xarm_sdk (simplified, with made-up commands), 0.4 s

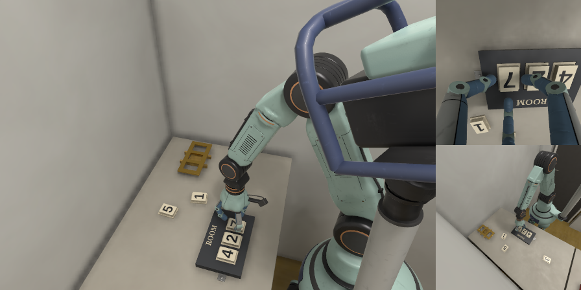R 324 25 51, -3 4 -100, 23 97 3, 50, tips 0 -33 147, 29 17 147, -27 16 146. Base. Camera 26 543 920, 42 -61 -67, -83 -56 -2
arm.set_servo_cartesian([323.7, 24.9, 51.0, 178.2, -2.1, 166.6])
arm.set_gripper_position(297)
arm.move_thumb(0.0, -32.8, 146.8)
arm.move_index(29.2, 17.4, 147.0)
arm.move_middle(-27.5, 15.9, 145.9)
base.move(0.0, 0.0, 0.0)

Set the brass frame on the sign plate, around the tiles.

arm.set_servo_cartesian([390.8, -23.0, 101.2, 175.3, 5.9, 143.9])
arm.set_gripper_position(722)
arm.move_thumb(0.0, -68.7, 146.0)
arm.move_index(59.2, 34.5, 146.1)
arm.move_middle(-58.8, 34.2, 146.3)
base.move(-0.1, 0.0, 0.0)
